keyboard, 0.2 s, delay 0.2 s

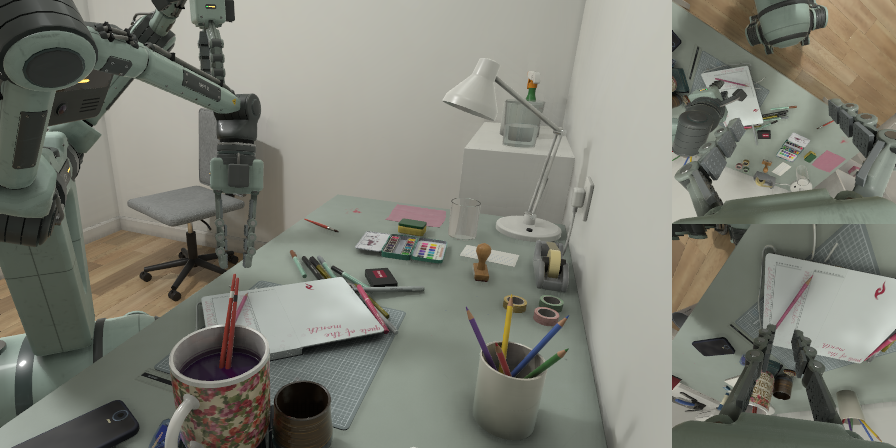R -164 322 710, -1 96 -27, 96 9 28, 26. L -236 61 921, 0 100 0, -39 0 92, 116. Camera 452, 1 35 94, 100 -2 0

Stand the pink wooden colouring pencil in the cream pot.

R> a1 f15 w7 k1 e5 l1
